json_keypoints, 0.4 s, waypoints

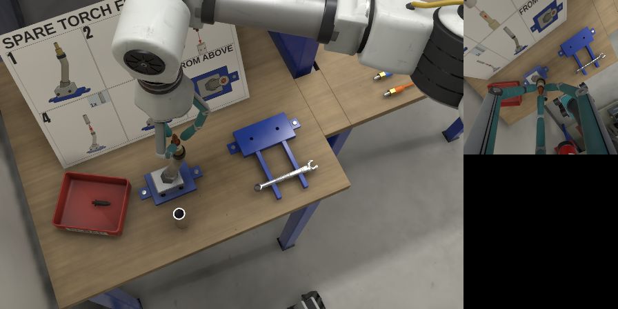R 526 90 206, 0 0 -100, -88 -47 0, 18, tips 0 -15 199, 13 8 200, -13 7 199. Camera 183 125 980, 34 -14 -93, -35 -94 1
{"arm": {"points": [525.8, 89.4, 326.3, 542.2, 98.6, 206.4, 509.1, 80.9, 206.3], "thumb": [0.0, -15.1, 199.3], "index": [13.1, 7.7, 200.0], "middle": [-13.3, 7.4, 199.4]}}

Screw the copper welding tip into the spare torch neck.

{"arm": {"points": [526.3, 89.6, 326.3, 525.8, 108.4, 206.4, 525.8, 71.1, 206.3], "thumb": [0.0, -14.8, 199.2], "index": [13.2, 7.8, 200.0], "middle": [-13.4, 7.4, 199.4]}}
